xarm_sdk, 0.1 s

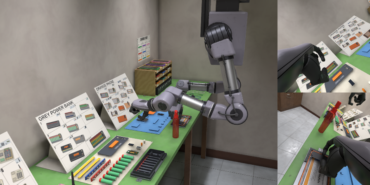R 247 -150 21, -5 1 -100, 35 94 -1, 6, tips 16 31 108, 22 59 109, 5 44 68, -12 41 61, -27 39 55. L 428 230 203, 45 -21 -87, -79 36 -50, 10, tips 16 -29 108, 22 -64 110, 5 -43 74, -11 -40 66, -27 -37 59. Base. Camera 89 1575 758, 22 -93 -30, -97 -23 -2
right.set_servo_cartesian([247.2, -149.6, 20.9, -179.4, -3.1, 159.5])
right.set_gripper_position(50)
right.move_thumb(15.5, 30.6, 108.3)
right.move_index(22.0, 58.9, 109.2)
right.move_middle(5.0, 43.7, 68.4)
right.move_ring(-11.5, 41.2, 61.3)
right.move_little(-27.4, 38.9, 54.8)
left.set_servo_cartesian([428.2, 230.4, 203.2, -149.9, -0.2, -115.0])
left.set_gripper_position(92)
left.move_thumb(15.5, -28.6, 108.2)
left.move_index(22.5, -64.4, 109.7)
left.move_middle(5.0, -43.5, 74.3)
left.move_ring(-11.3, -40.3, 65.5)
left.move_little(-27.0, -37.4, 59.3)
base.move(0.0, 0.0, 0.0)

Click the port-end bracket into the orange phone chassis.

right.set_servo_cartesian([247.2, -149.8, 19.6, -179.4, -3.1, 159.5])
right.set_gripper_position(22)
right.move_thumb(15.7, 32.6, 107.6)
right.move_index(22.0, 56.2, 108.7)
right.move_middle(5.0, 43.7, 68.5)
right.move_ring(-11.5, 41.2, 61.4)
right.move_little(-27.5, 38.8, 54.3)
left.set_servo_cartesian([427.8, 230.1, 203.2, -149.9, -0.2, -115.0])
left.set_gripper_position(93)
left.move_thumb(15.4, -27.9, 108.4)
left.move_index(22.7, -64.5, 109.7)
left.move_middle(5.0, -43.5, 74.4)
left.move_ring(-11.5, -40.3, 65.2)
left.move_little(-27.5, -38.2, 58.9)
